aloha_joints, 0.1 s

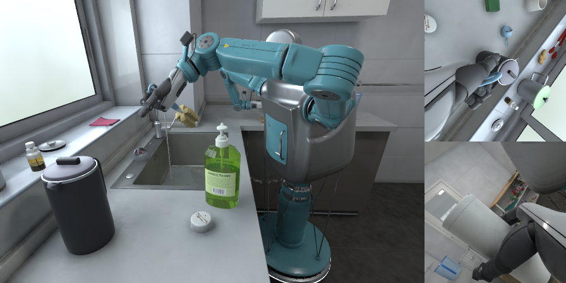R joints 138 56 120 105 141 -77 -112, -80 -526 358, -99 -15 5, -15 99 -3, 84, tips 15 -3 124, 21 96 125, 4 96 125. L joints 143 45 -112 92 74 -60 -147, 705 272 597, 98 -19 1, -7 -31 95, 0, tips 65 -96 79, 23 -44 60, 5 -43 55. Torso joints 200. Base. Camera 624 828 695, -19 -90 -39, -98 22 -1
[2.491, 0.782, -1.948, 1.609, 1.290, -1.047, -2.565, 0.00, 0.065, -0.096, 0.079, 0.023, -0.044, 0.060, 0.005, -0.043, 0.055, 2.402, 0.978, 2.102, 1.833, 2.465, -1.351, -1.957, 0.88, 0.015, -0.003, 0.124, 0.021, 0.096, 0.125, 0.004, 0.096, 0.125, 0.200, 0.000, 0.000, 0.000]

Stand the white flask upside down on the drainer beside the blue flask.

[2.490, 0.781, -1.947, 1.605, 1.295, -1.047, -2.569, 0.00, 0.064, -0.096, 0.079, 0.024, -0.047, 0.055, 0.006, -0.048, 0.051, 2.409, 0.954, 2.120, 1.841, 2.478, -1.375, -1.949, 0.87, 0.015, -0.003, 0.124, 0.021, 0.097, 0.126, 0.004, 0.097, 0.125, 0.200, 0.000, 0.000, 0.000]
